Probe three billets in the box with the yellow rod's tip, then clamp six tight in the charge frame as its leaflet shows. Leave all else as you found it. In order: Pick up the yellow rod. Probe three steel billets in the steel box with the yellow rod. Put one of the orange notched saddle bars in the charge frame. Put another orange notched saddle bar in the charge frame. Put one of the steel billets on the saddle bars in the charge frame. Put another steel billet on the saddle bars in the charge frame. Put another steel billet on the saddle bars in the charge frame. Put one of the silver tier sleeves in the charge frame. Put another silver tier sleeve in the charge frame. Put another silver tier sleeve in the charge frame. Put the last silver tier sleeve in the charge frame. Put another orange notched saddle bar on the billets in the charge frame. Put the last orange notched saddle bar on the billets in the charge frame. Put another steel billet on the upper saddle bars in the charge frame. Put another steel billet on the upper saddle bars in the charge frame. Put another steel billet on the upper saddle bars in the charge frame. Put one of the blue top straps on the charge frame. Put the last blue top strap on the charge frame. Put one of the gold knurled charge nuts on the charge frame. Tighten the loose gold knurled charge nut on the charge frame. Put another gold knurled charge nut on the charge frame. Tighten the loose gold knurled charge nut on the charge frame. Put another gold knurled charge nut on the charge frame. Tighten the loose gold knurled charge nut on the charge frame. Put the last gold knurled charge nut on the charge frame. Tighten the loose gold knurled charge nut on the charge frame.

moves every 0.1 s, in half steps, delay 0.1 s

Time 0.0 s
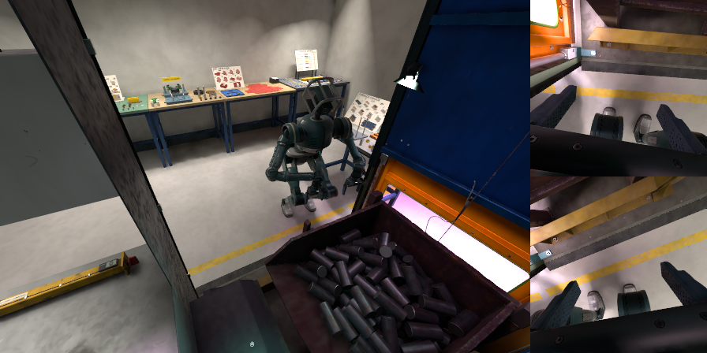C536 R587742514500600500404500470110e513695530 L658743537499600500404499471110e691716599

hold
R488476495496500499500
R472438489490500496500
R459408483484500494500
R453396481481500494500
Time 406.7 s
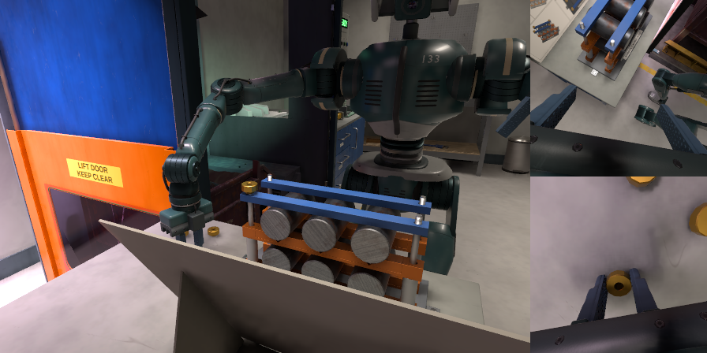C518 R455602414500600500569500572031e474516480 L603530379445583511519500598110e697518394

R500482502e498482500
R502458501
R514422499500498500500
R527400500500496500500
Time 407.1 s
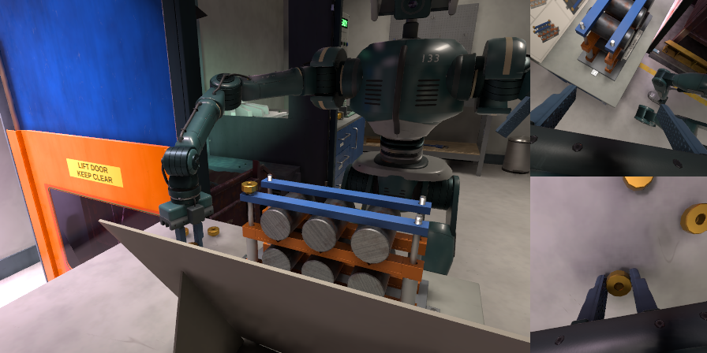C518 R456594414500600500569500572031e473511482 L603530379445583511519500598110e698518394

R541386498500494500500
R553382497500492498500e496440524
R557382498500490498500
R564384499502490500500
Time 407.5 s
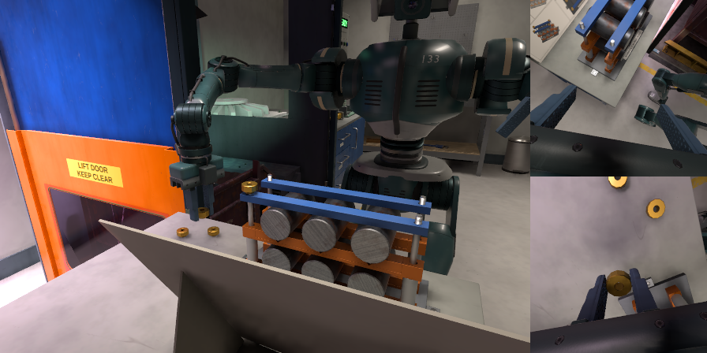C518 R465573414500600499566500576031e471502487 L603530379445583511519500598110e697518394

R574392500502488500500
R588408499501486498500
R605432499500484498500e509462494
R613456499500482500500
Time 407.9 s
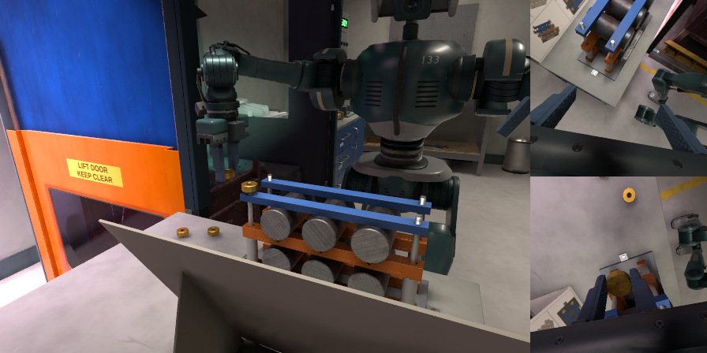C518 R485550415500600500557500582031e472491489 L603530379445583511519500598110e697518394

R605478501500482500500
R584496500500486498500
R548502501
hold
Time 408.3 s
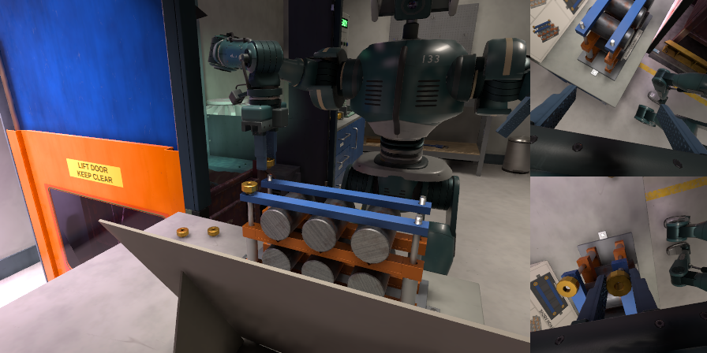C518 R502548415500600500549500587031e474488485 L603530379445583511519500598110e697518394

hold
hold
R498508499502500501500
R494516499
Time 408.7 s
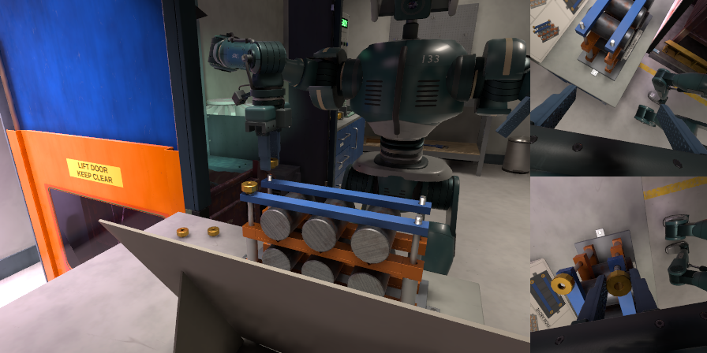C518 R502549415500600500549500587031e474489485 L603530379445583511519500598110e697518394

R496518499
R498516499
R500516500
R500516500
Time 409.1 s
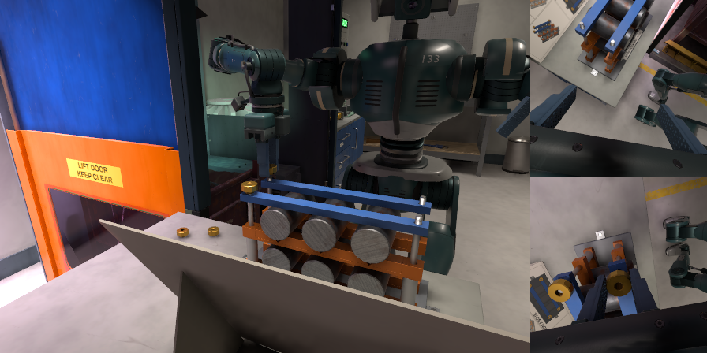C518 R501552415500600501549499587031e474490484 L603530379445583511519500598110e697518394

R500510500
hold
hold
R500500500
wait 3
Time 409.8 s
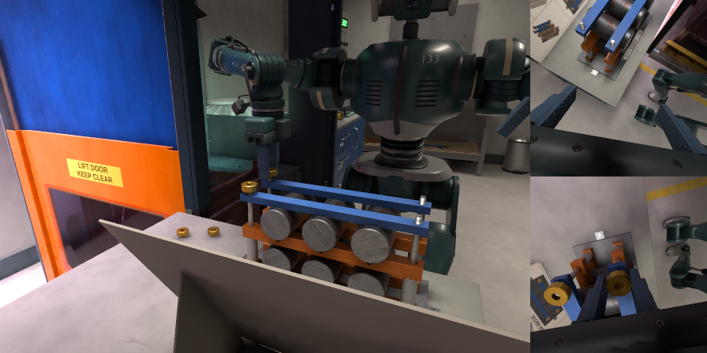C518 R501553415500600501549499587031e474491484 L603530379445583511519500598110e697518394

R500500500500500500510
R500500500500500500509
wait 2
R500500500500498500500
R500502500500470500500
